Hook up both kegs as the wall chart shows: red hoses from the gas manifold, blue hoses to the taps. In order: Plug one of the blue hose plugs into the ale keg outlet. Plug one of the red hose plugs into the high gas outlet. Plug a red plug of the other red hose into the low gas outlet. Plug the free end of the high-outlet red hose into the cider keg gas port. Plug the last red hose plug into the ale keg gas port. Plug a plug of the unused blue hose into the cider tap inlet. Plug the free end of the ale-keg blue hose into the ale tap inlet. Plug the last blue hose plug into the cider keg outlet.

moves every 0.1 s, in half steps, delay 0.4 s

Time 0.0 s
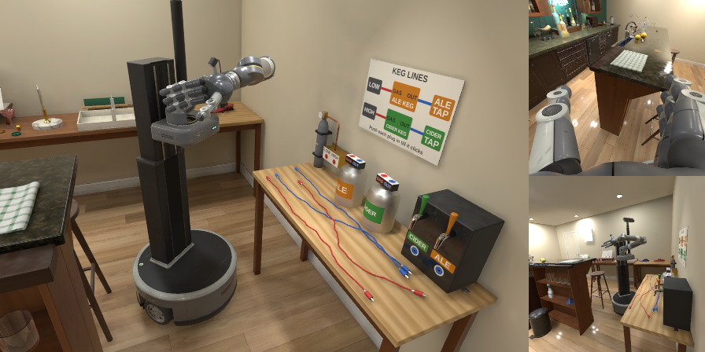C528 R444573496431529434430497571152t500408676i530590678m500590678r470590678e502567639

hold
B500500497
B500500487
B500500474
R497500497 B500500462
B500500452
B500500443
B500500435
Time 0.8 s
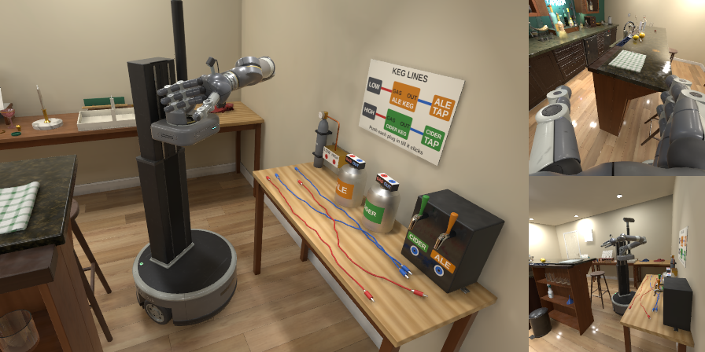C528 R440573495429529436432497573152t500408676i530590678m500590678r470590678e502567638

B500500429
R497500499 B500500426
B500500425
B500500426
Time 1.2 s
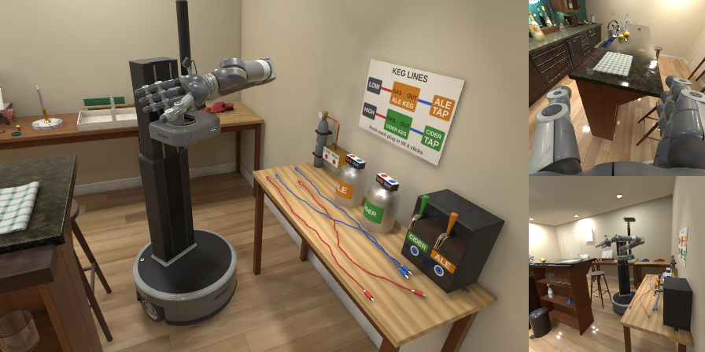C528 R420573490420529448444497583152t500408676i530590678m500590678r470590678e504567623

B500500429
B500500434
B500500441
B500500450
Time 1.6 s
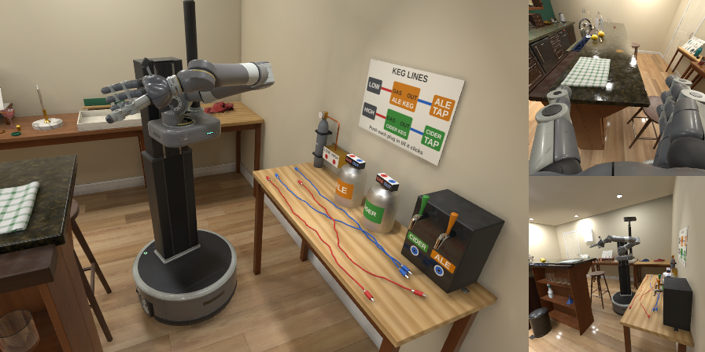C528 R393573489411529465462497592152t500408676i530590678m500590678r470590678e501567599

R503500501 B500500461
B500500472
B500500485
R502500499 B502500495
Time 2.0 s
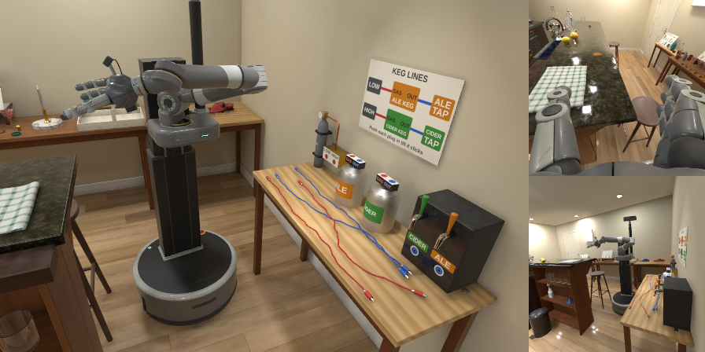C528 R363573494405529485484497599152t500408676i530590678m500590678r470590678e494567579

B508500500
B517500501
B526500501
B535500501
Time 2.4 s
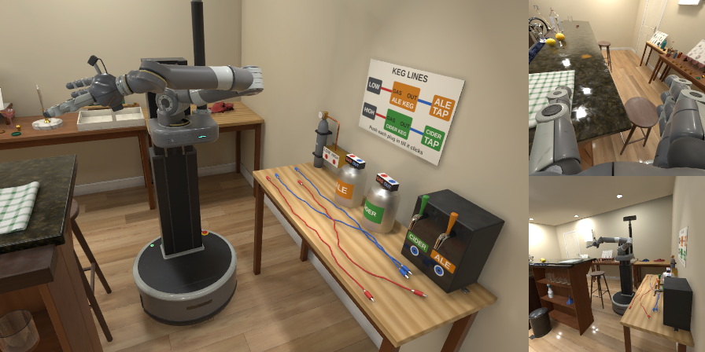C528 R354573497405529492491497600152t500408676i530590678m500590678r470590678e490567571

B543500500
B549500500
B555500500
B561500500
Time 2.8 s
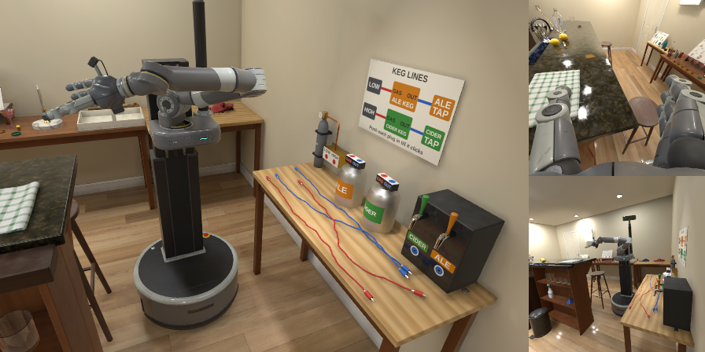C528 R358573489405529492490497599152t500408676i530590678m500590678r470590678e493567565

B564500500
B567500500
B568500500
B568500500
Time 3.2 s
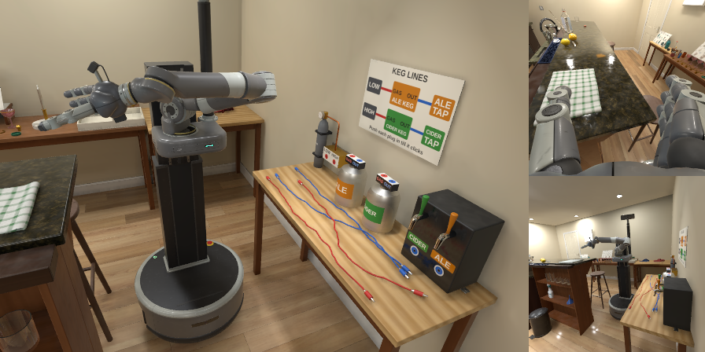C528 R367573468405529492491497599152t500408676i530590678m500590678r470590678e502567545

B565500500
B562500500
B558500500
B553500500
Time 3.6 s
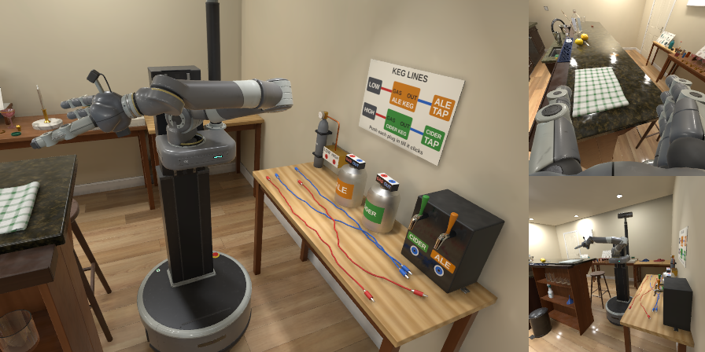C528 R380573441405529492491497600152t500408676i530590678m500590678r470590678e514567518

B546500500
B539500500
B530500500
B521500500
